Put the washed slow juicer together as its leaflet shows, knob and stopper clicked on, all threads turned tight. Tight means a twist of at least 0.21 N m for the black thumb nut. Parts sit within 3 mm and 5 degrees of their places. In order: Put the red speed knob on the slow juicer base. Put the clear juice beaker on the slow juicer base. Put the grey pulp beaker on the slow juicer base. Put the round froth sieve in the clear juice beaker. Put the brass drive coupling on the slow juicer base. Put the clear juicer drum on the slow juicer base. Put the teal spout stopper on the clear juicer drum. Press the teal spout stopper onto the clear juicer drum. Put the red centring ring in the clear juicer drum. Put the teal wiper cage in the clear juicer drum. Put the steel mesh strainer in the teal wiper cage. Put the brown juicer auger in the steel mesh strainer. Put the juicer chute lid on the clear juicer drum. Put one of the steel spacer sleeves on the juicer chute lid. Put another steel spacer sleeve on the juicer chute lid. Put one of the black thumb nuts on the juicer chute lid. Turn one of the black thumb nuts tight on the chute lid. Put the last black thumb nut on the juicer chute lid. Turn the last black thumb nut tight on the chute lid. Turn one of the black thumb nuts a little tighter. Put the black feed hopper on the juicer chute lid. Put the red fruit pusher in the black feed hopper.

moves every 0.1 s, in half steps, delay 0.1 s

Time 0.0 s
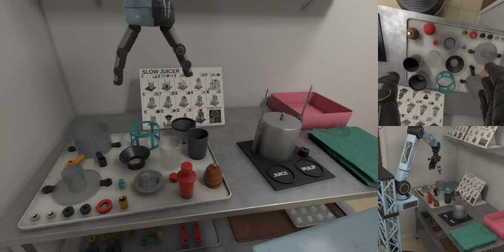C531 R481537377500600500404500472152t500408676i530590678m500590678r470590678e562417312

hold
R500494500
R500484500
R501482498
R503494495
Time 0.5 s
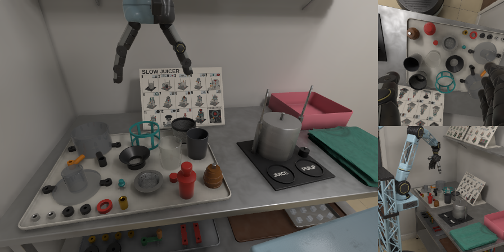C531 R481535377500600500404500472152t500408676i530590678m500590678r470590678e562417311

R504516486500498500500
R508540477500492500500
R511564466500480500500
R515582458500466500500
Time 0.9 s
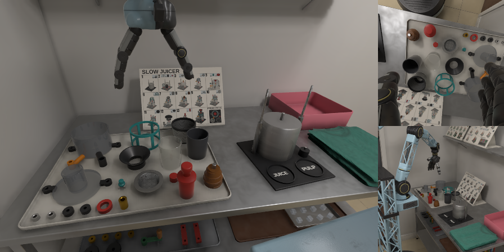C531 R482539374500600500405500469152t500408676i530590678m500590678r470590678e563417310

R518594452500454500500
R519596449500448500500
R520598451500444500500
R517600458500444500500
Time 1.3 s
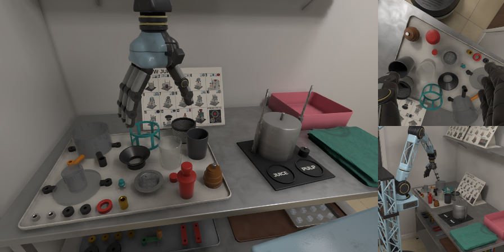C531 R485558364501600500420500440152t500408676i530590678m500590678r470590678e562418313

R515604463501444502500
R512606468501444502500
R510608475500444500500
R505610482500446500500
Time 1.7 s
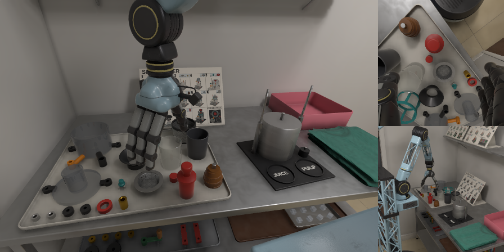C531 R488580357500600500450500413152t500408676i530590678m500590678r470590678e558423322

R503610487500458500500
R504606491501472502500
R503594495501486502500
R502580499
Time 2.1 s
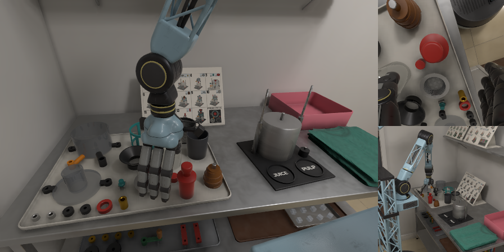C531 R489602354500600500476500403152t500408676i530590678m500590678r470590678e549433336

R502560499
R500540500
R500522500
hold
